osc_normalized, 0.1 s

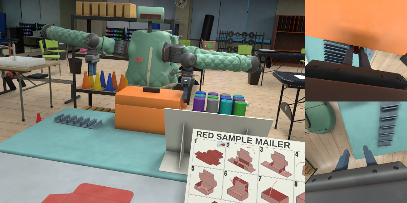R 597 -174 271, 0 0 -100, 99 13 0, 40. L 609 442 200, 0 0 -100, -99 -13 0, 16. Camera 2077 763 586, -91 -32 -27, -34 94 5

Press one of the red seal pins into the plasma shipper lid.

[0.000, 0.000, 0.000, 0.000, 0.000, 0.000, 0.28, 0.002, -0.002, -0.012, 0.000, 0.000, 0.000, 0.99]
